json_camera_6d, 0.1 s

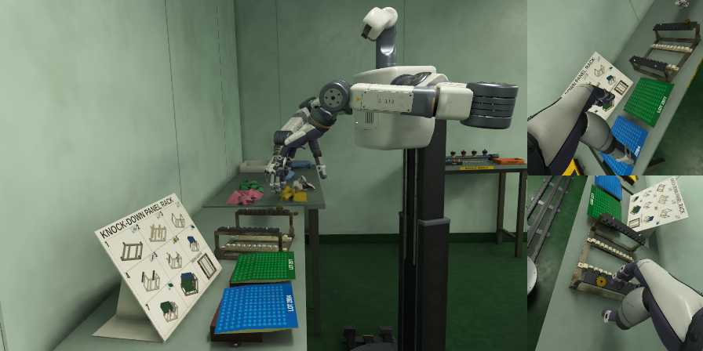R 70 56 1611, 9 96 26, -46 27 -84, 42, tips 15 18 124, 23 75 126, 6 75 125, -10 40 66, -21 39 60. L 104 -6 1007, 4 99 17, 81 6 -58, 96, tips 15 12 123, 21 -106 124, 4 -106 125, -13 -107 122, -28 -104 102. Base. Camera 1336, -5 -99 -16
{"right": {"position": [0.070, 0.056, 1.611], "rotation": [0.883, 0.046, -0.467, -0.461, 0.275, -0.844], "gripper": 0.042, "thumb": [0.015, 0.018, 0.124], "index": [0.023, 0.075, 0.126], "middle": [0.006, 0.075, 0.125], "ring": [-0.010, 0.040, 0.066], "little": [-0.021, 0.039, 0.060]}, "left": {"position": [0.104, -0.006, 1.007], "rotation": [0.586, -0.160, 0.795, 0.809, 0.063, -0.584], "gripper": 0.096, "thumb": [0.015, 0.012, 0.123], "index": [0.021, -0.106, 0.124], "middle": [0.004, -0.106, 0.125], "ring": [-0.013, -0.107, 0.122], "little": [-0.028, -0.104, 0.102]}, "base": [0.000, 0.000, 0.000]}

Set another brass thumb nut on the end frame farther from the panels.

{"right": {"position": [0.081, 0.067, 1.654], "rotation": [0.910, 0.017, -0.413, -0.390, 0.368, -0.844], "gripper": 0.043, "thumb": [0.015, 0.017, 0.124], "index": [0.023, 0.076, 0.126], "middle": [0.006, 0.075, 0.125], "ring": [-0.010, 0.040, 0.066], "little": [-0.021, 0.039, 0.059]}, "left": {"position": [0.104, -0.006, 1.007], "rotation": [0.586, -0.160, 0.795, 0.809, 0.063, -0.584], "gripper": 0.096, "thumb": [0.015, 0.012, 0.123], "index": [0.021, -0.106, 0.124], "middle": [0.004, -0.106, 0.125], "ring": [-0.013, -0.107, 0.122], "little": [-0.028, -0.104, 0.102]}, "base": [0.000, 0.000, 0.000]}
